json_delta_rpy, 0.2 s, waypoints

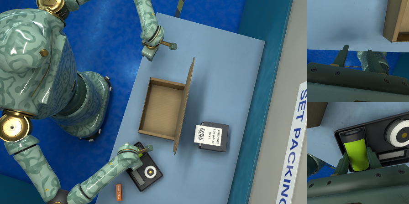R 510 -258 31, 0 -1 -100, 74 -67 1, 43. L 503 202 117, 0 0 -100, -27 -96 -1, 48. Base. Camera 608 -219 1241, -5 18 -98, 98 21 -1

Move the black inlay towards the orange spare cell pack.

{"right": {"position": {"x": -0.1, "y": -0.2, "z": 10.2}, "rotation": {"roll": -0.2, "pitch": 0.4, "yaw": 0.0}, "grip": 0.47}, "left": {"position": {"x": 4.8, "y": 1.9, "z": 4.9}, "rotation": {"roll": 0.0, "pitch": 0.0, "yaw": -5.5}}}
